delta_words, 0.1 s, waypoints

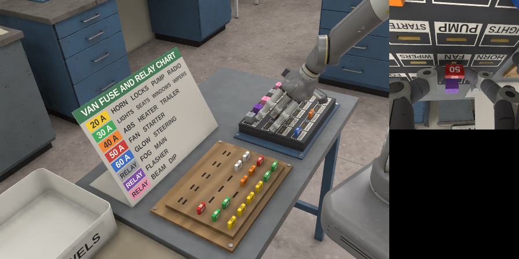R 218 750 1123, -46 86 22, -54 -8 -84, 26, tips 0 -25 176, 30 94 176, 0 24 178, -30 94 176. Camera 799, -5 58 81, 100 9 0

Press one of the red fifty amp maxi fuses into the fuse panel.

R down 1 tipright 1 open 13t500493500i500513494m500507500r500514493
